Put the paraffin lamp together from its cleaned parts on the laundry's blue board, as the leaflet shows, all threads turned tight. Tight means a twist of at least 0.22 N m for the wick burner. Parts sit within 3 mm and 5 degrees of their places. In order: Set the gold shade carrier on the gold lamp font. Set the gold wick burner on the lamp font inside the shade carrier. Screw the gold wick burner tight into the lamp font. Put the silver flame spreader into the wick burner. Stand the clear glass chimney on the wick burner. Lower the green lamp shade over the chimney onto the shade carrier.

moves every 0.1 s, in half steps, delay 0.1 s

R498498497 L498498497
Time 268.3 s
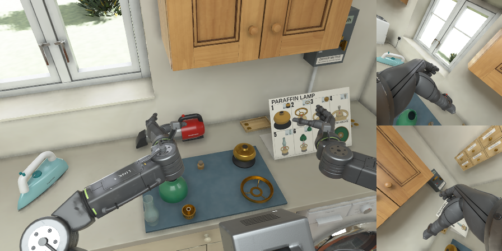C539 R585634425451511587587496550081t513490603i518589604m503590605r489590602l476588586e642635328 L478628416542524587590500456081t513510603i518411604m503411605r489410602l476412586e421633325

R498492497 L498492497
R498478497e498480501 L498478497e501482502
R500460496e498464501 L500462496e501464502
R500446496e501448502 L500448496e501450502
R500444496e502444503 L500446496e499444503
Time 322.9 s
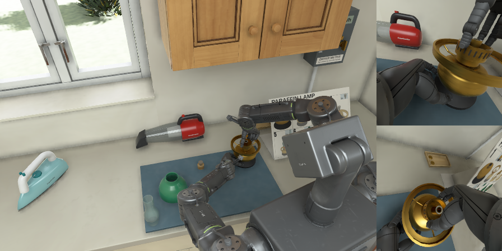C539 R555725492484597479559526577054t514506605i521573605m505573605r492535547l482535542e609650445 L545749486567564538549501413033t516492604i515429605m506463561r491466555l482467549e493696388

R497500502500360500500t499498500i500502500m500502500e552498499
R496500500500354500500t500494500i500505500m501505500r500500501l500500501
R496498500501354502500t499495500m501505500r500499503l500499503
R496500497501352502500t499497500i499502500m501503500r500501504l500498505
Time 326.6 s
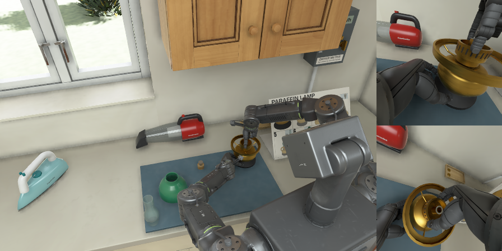C539 R555725492490596476533526590051t513508605i520571605m506572605r492533549l482534543e615649445 L546749486567564538549501413033t516492604i515429605m506463561r491466555l482467549e493696388

hold
hold
Rr499501499
hold
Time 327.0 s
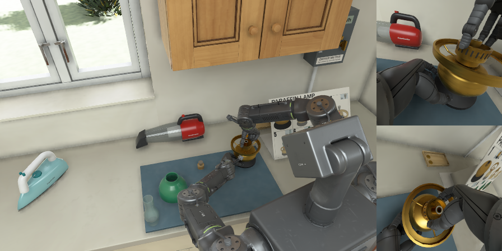C539 R555725492482597482566525570051t513508605i520571605m506571605r492534548l482535543e608649445 L546749486567564538549501413033t516492604i515429605m506463561r491466555l482467549e493696388

hold
R502500499498496501500t501516499i499491500m500492499r500501500
R502500499498486501500t500506500i500497500m500497500r501500500
R500500500498450501500t500499500i500501500m500501500
R498502501500410500500t499499500i500501500m500501500r500499500e537496500
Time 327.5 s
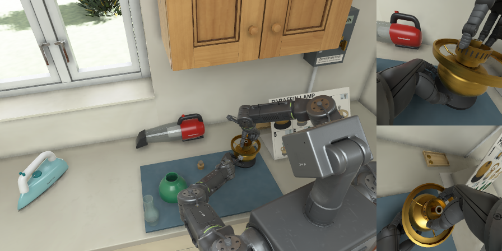C539 R555725492483597481564526572053t514507605i520572605m505572605r492535547l482535543e608649445 L546749486567564538549501413033t516492604i515429605m506463561r491466555l482467549e493696388

R497500502500376500500t499498500i500502500m500502500
R496500500500360500500t499498500i500502500m500502500
R496500500500354500500t499495500i500505500m500505500r500500501l500500501e556512498
R495500498501354502500t499496500r500500503
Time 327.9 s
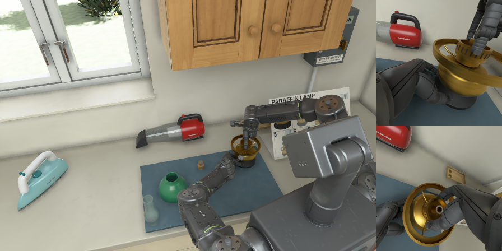C539 R555725492498596474510526596058t514504605i520575605m505575605r492534547l482535543e615649445 L546749486567564538549501413033t516492604i515429605m506463561r491466555l482467549e493696388

R495500498501354502500i499502500m500502500r500501504l500498504
R497500499501352502500r500499505l500499503
R497500499501352502500l500499505e514540501
R499500498501352502500r500500503
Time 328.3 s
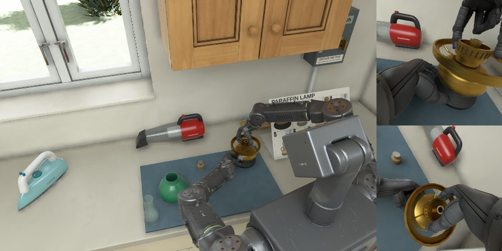C539 R555725491517596479440527575064t513501605i520578605m505578605r492534552l482534546e622653445 L546749486567564538549501413033t516492604i515429605m506463561r491466555l482467549e493696388

R498498497501352502500r500500503l501499503
R498500497501352502500r500500502l500500501
R500500496501350502500l500500501e448544506
R501502493499358503500
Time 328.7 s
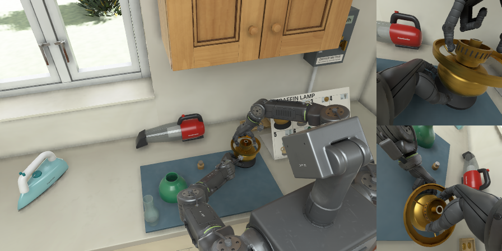C539 R555725492527596497404527511064t513501605i520578605m505578605r492534555l482533550e621660445 L546749486567564538549501413033t516492604i515429605m506463561r491466555l482467549e492696388

R500500496499394503500
R500500496
hold
R501500497500490500500
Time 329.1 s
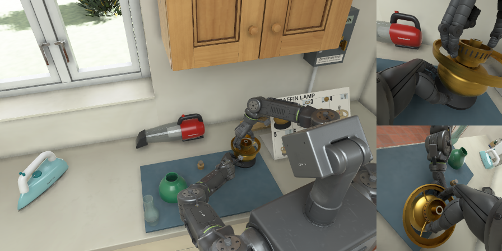C539 R555725491523597510412526460064t513501605i520578605m505578605r492534555l482533550e614664446 L546749486567564538549501413033t516492604i515429605m506463561r491466555l482467549e493696388

hold
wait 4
R501502502
R502502503
hold
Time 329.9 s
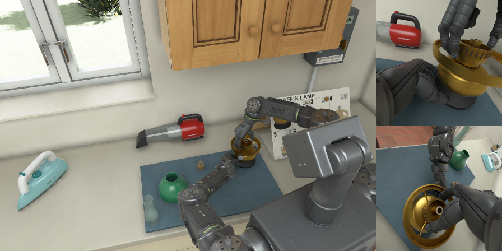C539 R555725491523597511413526457064t513501605i520578605m505578605r492534555l482533550e613664446 L546749486567564538549501413033t516492604i515429605m506463561r491466555l482467549e493696388

hold
hold
R502500499500502500500t500501500i500497500m500497500
R502500499500504500500t500506500i500495500m500495500
R502500499500508500500t500509500i500495500m500495500
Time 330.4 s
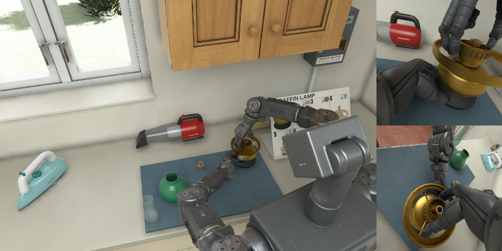C539 R555725492523597511413526458062t513501605i520576605m505576605r492534555l482533550e613665446 L546749486567564538549501413033t516492604i515429605m506463561r491466555l482467549e493696388

R500500500500512500500i500495500m500495500
R501500502500520500500t500502500i501500500m500500499
R501500502500534500500t500504500i500496500m500496499l501500499
R502500503500570500500t501513499i499492500m500492499r500500498l501500498e529482502
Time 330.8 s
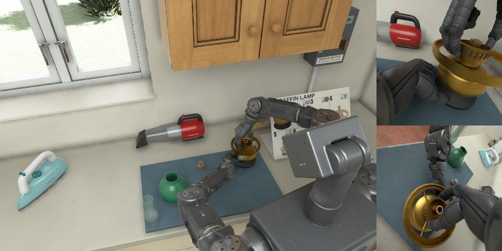C539 R555725492524597509410526464055t512506605i520574605m505574605r492534555l482533550e614665446 L546749486567564538549501413033t516492604i515429605m506463561r491466555l482467549e493696388

R500500504500610500500t502520498i499488500m500489499
R501500506500640500500r500500497l500500498
R503500505500656500500t502521497i498487499m500488498l500500498
R503500505501660502500r500500498e520446496
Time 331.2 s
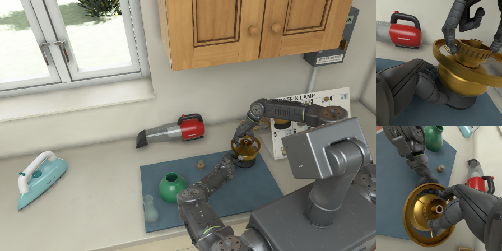C539 R555725492526596495405527517052t513508605i521573605m505572605r492534553l482533548e620661446 L546749486567564538549501413033t516492604i515429605m506463561r491466555l482467549e492697388

R505500504501662502500r500500498l501500498
R505500504501662502500m500489499r500500498e477446499
R506500503501664502500
R505500502500664500500r500500498l500500498
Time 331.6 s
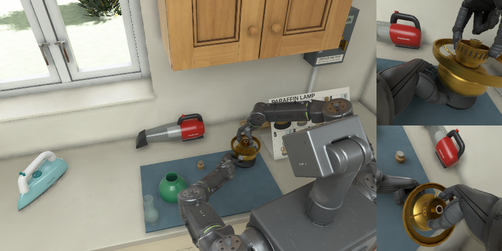C539 R555726492514596477450527583051t514508605i520572605m505572605r492533551l483533546e622653445 L546749486567564538549501413033t516492604i515429605m506463561r491466555l482467549e493696388

R507500501500664500500
R507500501502664499500
R506500499502656499500t500521497r499501499l500501499
R504500500502616499500e447506500
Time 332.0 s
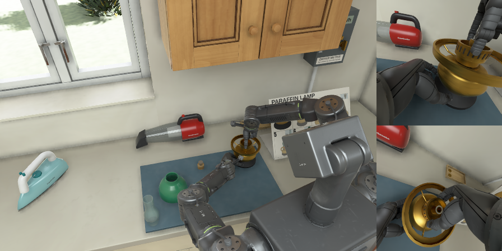C539 R555726492491596475531526591051t514507605i520572605m505571605r492533549l482533544e615649445 L546749486567564538549501413033t516492604i515429605m506463561r491466555l482467549e493696388

R502500499500568500500
hold
R503498501t502522497i499489499r500501499l500501499
hold
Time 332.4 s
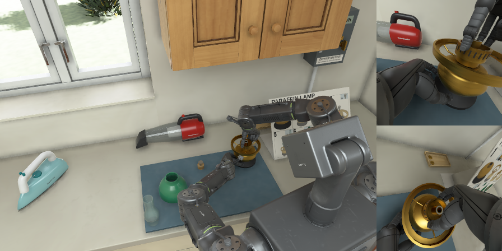C539 R555726492483597481564525573051t512507605i520571605m505571605r491534548l482534543e609650445 L546749486567564538549501413033t516492604i515429605m506463561r491466555l482467549e493696388

hold
R503500498500498500500t502517499i499492500m500493499
R505500497500486500500t500506500i499497500m500498500
R503500498498450501500t500499500i500501500m500501500
R502500499498410501500t499499500i500501500m500501500e541496500
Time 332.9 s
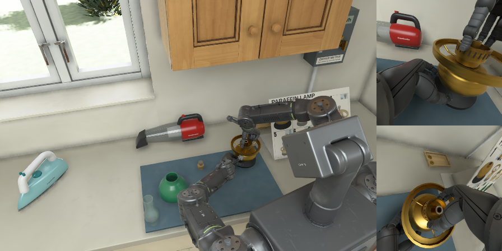C539 R556726492483597481563525573052t513506605i520571605m505571605r492535547l482535543e609650445 L546749486567564538549501413033t516492604i515429605m506463561r491466555l482467549e493696388

R497498499498376501500t498498500i500502500m500502500
R496498500500360500500t499498500i500502500m500503500
R495500498500354500500t500496500i500505500m500506500r500500501l500500501e552514499
R495500498500352500500t500497500r500498503l500499503
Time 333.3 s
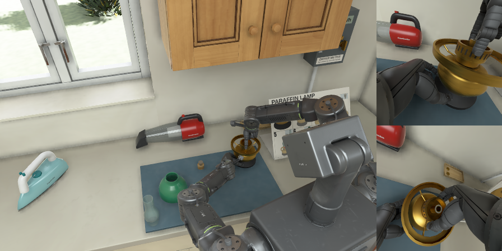C539 R556725492496596474516526595058t512504605i520575605m505574605r492535547l482535543e616649445 L546749486567564538549501413033t516492604i515429605m506463561r491466555l482467549e493696388

R496500497501352502500r500499505l501497504
R496498497501352502500l501498504e530536500
R497500499501354502500i500499500m500499500r500500502l500500502
R496500497501352502500m500499500r500500502l500500501
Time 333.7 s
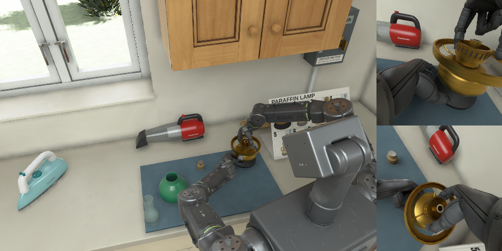C539 R556725491516596478444527579065t512501605i520578605m505578605r492534552l482533547e623653445 L546749486567564538549501413033t516492604i515429605m506463561r491466555l482467549e493696388

R498502497501352502500l500500501
R500500496499352503500r500500502l500499502e465542503
R501500493499352503500r500500502
R501500493499358503500
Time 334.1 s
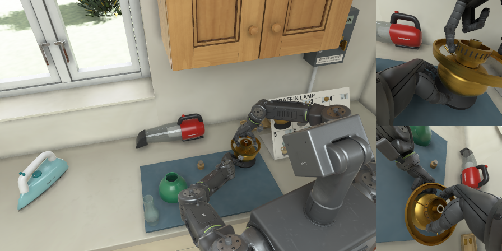C539 R556725491527596495405527517064t512501605i520578605m505578605r492534554l482533548e622660445 L546749486567564538549501413033t516492604i515429605m506463561r491466555l482467549e493696388

R499500494499394503500l500500501
R498500497499436503500
hold
hold
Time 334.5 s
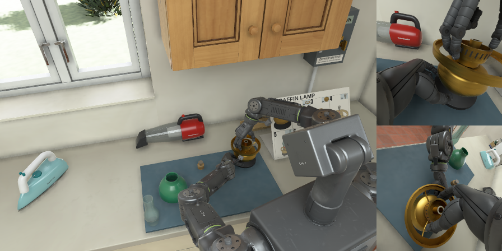C539 R556725491523597511413526458064t512501605i520578605m505578605r492533555l482532550e614664446 L546749486567564538549501413033t516492604i515429605m506463561r491466555l482467549e493696388

hold
hold
R502500499502502499500t500501500i500497500m500497500
R502500499502504499500t500507500i500495500m500495500
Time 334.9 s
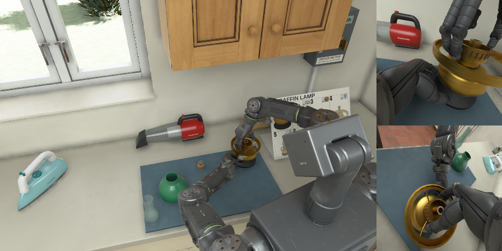C539 R555725491523597512415525454064t512501605i520577605m505577605r492533555l482532550e613665446 L546749486567564538549501413033t516492604i515429605m506463561r491466555l482467549e493696388

R503500501502508499500t500509500i500495500m500495500
R501500502500512500500t500503500i500495500m500495500
R501500502500520500500t500503500i500499500m501500500
R501500502500534500500i499497500m500497500
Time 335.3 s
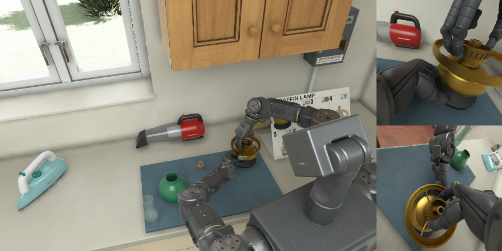C539 R556725491523597511413526458055t512506605i521573605m505574605r492533555l482532550e614664446 L546749486567564538549501413033t516492604i515429605m506463561r491466555l482467549e493696388

R500500504500572500500t501512499i499493500m500493499r500501498l501501498e533482498
R501500506500610500500t502519498i499489500m499489499r500500497
R501500506500642500500t502520497i499488499m499488498
R504500507500656500500t501520497i498486499m499486498r500500498l500500498e540452494
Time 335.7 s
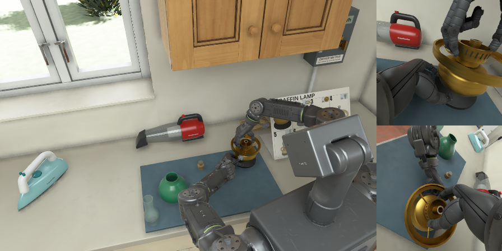C539 R555725491527596502404527494052t513509605i521573605m505574605r492534553l482533548e618663446 L546749486567564538549501413033t517492604i515429605m506463561r491466555l482467549e493696388

R506502506501662502500r500500498e520442496
R506502506501664502500t499519497r500500498l500500498e504444495
R507500505501666502500r500500498l501501498e485448497
R509500504501666502500e468458500
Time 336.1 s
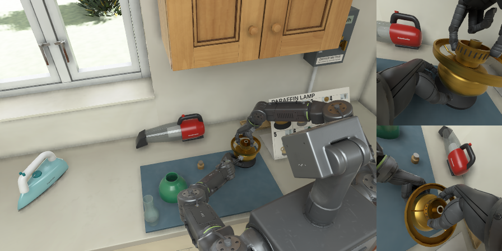C539 R555726491519596481432527568051t514509605i521573605m505574605r492534551l482533546e623655445 L546749486567564538549501413033t517492604i515429605m506463561r491466555l482467549e493696388

R511500503502666499500m500487498r500500498l500500498e453470501
R513500502502666499500e441476501
R513502499501666497500e432488501
R512500498501658497500t498519497r500501499l500501499e428498501
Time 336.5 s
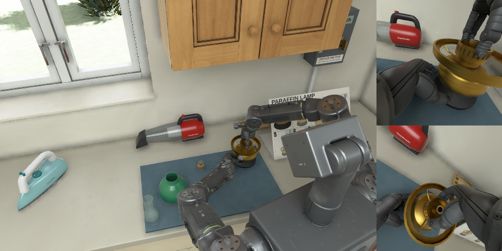C539 R555726492497596474508527596051t514509605i521573605m506574605r492534549l482534544e618649445 L546749487567564538549501413033t517492604i516430605m506463561r491466555l482467549e493696388

R512500498501618497500
R510500497
Rt496521496i499488499r499501499l500501499
hold
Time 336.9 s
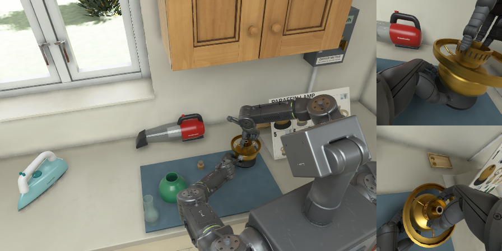C539 R555725492483597481561526575051t515508605i521571605m506572605r492535548l482535543e609649445 L546749487567564538549501413033t517492604i516430605m506463561r491466555l482467549e493696388

hold
hold
R502500499500500500500t496521497i498490499m500491499r500501499
hold
hold
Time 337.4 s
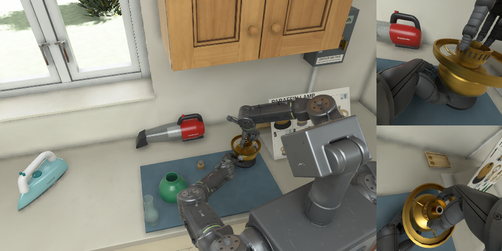C539 R555726492483597481563525573051t514508604i521571605m506572605r491536547l482535543e609649445 L546749487567564538549501413033t517492604i516430605m506463561r491466555l482467549e493696388

hold
R502500499500500500500
hold
hold
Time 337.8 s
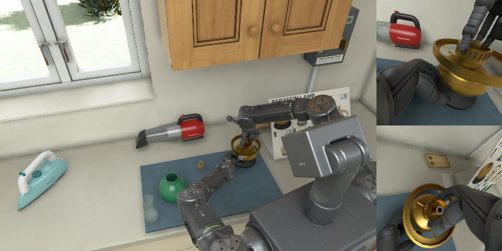C539 R555725492483597482563525573051t513508604i521571605m506572605r491536547l482535542e608649445 L546749487567564538549501413033t517492604i516430605m506463561r491466555l482467549e493696388

hold
Rt498520498
R505500497498496501500t499509500i499496500m500495500
R507500496496486500500t501500500i500501500m500500501
R505500497496452500500t500499500m500501500
R503502498497414499500t499499500i500502500m500502500
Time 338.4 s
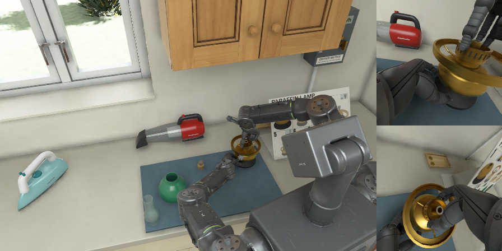C539 R555725492483597481562525574053t513507605i521571605m506573606r491536547l482535542e609649445 L546749487567564538549501413033t517492604i516430605m506463561r491466555l482467549e493696388

R500502500498382501500t498499500i500502500e548502501
R497502499500368500500t499497500i500503500m500503500
R496500500500362500500t500494500i499505500m500505500r500500501l500499501
R495498498501360502500t500496500r500498505l500498504
